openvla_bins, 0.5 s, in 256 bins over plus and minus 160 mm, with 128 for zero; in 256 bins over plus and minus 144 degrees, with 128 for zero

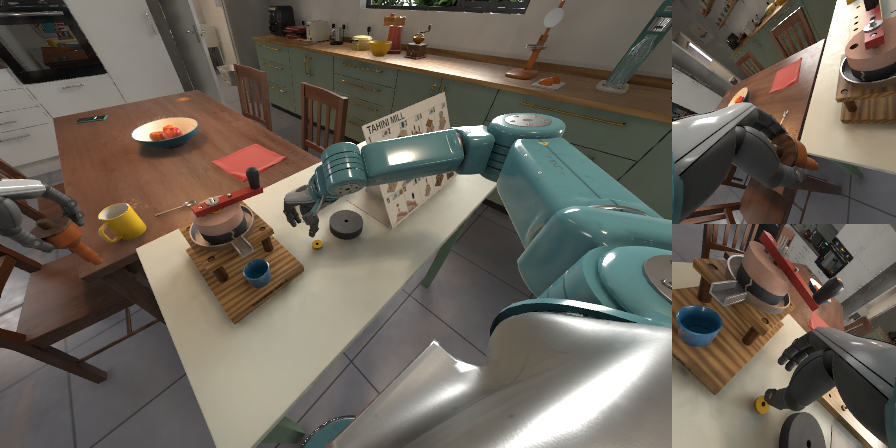R -80 7 549, -2 70 71, -76 -47 45, 42, tips 15 18 124, 21 76 125, 4 76 125. L -502 13 408, 0 70 71, 2 71 -70, 46, tips 16 -14 124, 21 -74 125, 4 -75 125. Base. Camera 493, 0 -70 -71

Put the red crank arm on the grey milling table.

84 81 60 127 129 130 114 128 128 128 128 128 128 128 128 128 128 128 128 128 128 128 82 128 128 128 128 128 128 128 128 128 128 128 128
